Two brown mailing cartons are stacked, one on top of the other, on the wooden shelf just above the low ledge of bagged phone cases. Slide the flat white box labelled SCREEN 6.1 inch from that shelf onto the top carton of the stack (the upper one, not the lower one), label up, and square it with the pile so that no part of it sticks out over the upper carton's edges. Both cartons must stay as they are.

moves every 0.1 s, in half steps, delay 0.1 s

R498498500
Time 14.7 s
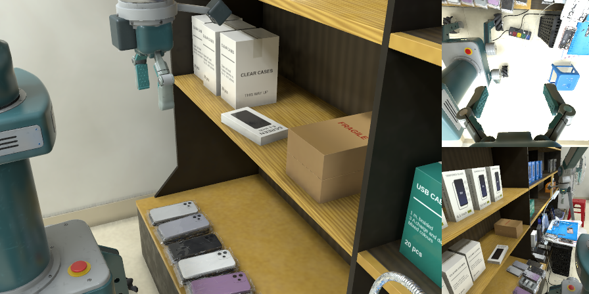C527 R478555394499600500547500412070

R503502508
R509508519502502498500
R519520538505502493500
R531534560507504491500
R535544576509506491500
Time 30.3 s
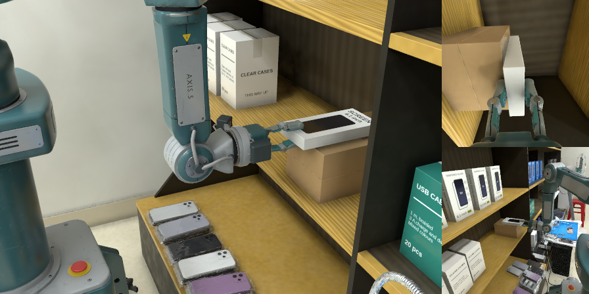C527 R531593445592500540500400500021

R498498500
R498498500500500500500
hold
R498496500
hold
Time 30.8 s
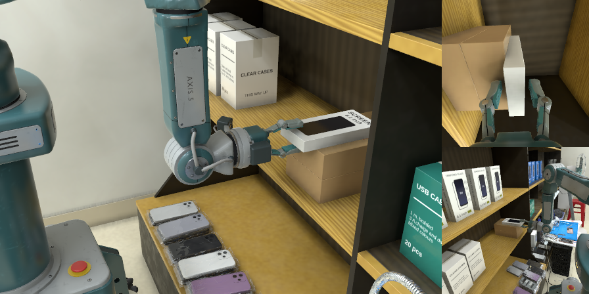C527 R531594445592500539500400500036

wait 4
R496496503
hold
hold
hold
R485496494
R470498488
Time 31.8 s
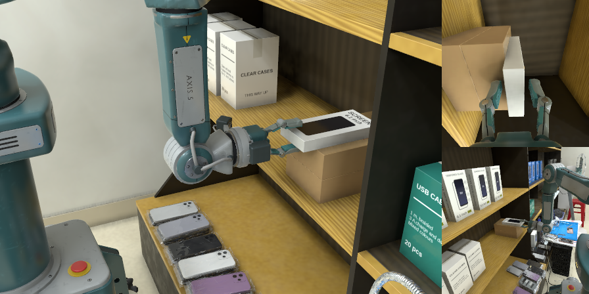C527 R531593445592500539500400500036

R468498488
R475496491
R487490492
R495484491500498500464
R499482496
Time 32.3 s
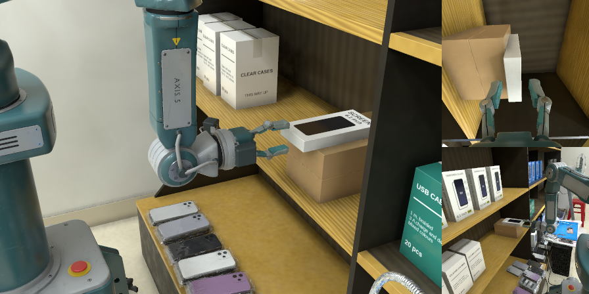C527 R525593442592500539500400500036

R502482500
R505488503
R505494503
R505496503
R505496503
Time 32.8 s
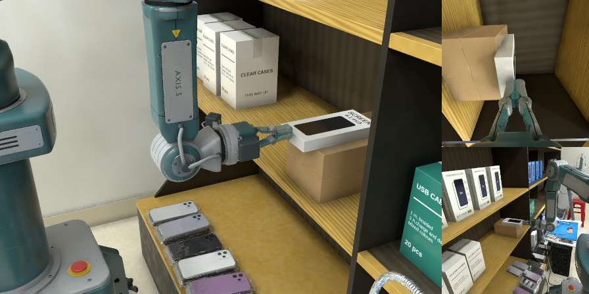C527 R526590442592500540500400500000

R505496503
R505496503
R502496502
R502496502
R503496504
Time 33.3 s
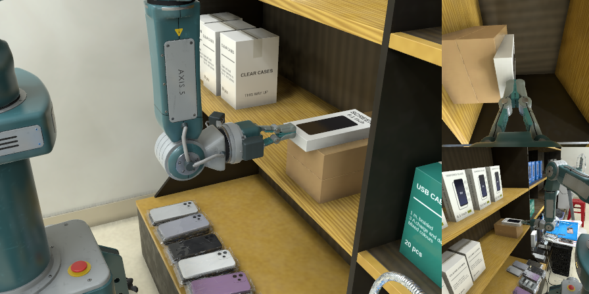C527 R528590443592500540500400500000

R505498503
R505498503
R503496504
R503494504
R504494501
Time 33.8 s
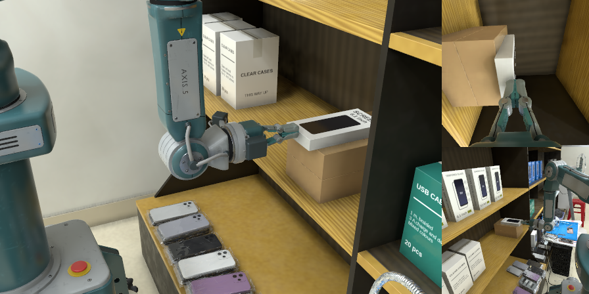C527 R529590444592500540500400500000

R504496501
R504496501
R503496504
R503496504
R504496501
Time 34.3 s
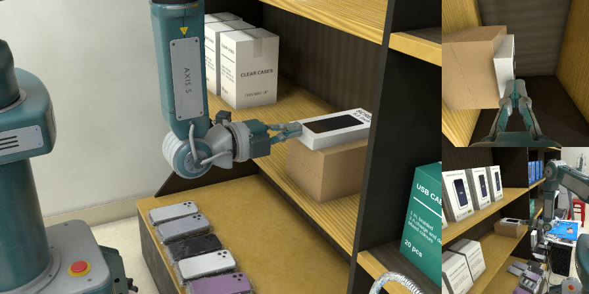C527 R531590444592500540500400500000

R504498501
R503498504
R503496504
R504494501
R504496501
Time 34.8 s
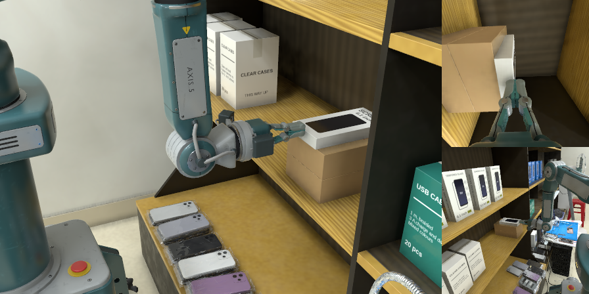C527 R532590445592500540500400500000

R505496503
R503496504
R503496504
R505498503
R505498503
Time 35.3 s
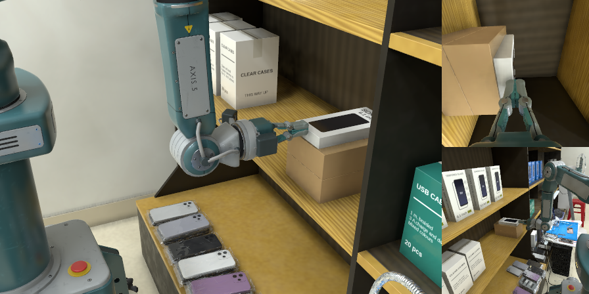C527 R534590446592500540500400500000

R504496501
R502496502
R503496504
R505496503
R504496501
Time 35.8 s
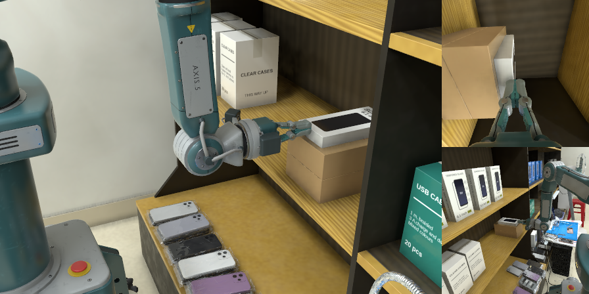C527 R535590446592500540500400500000

R504496501
R505498503
hold
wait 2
R500496500
R502496502
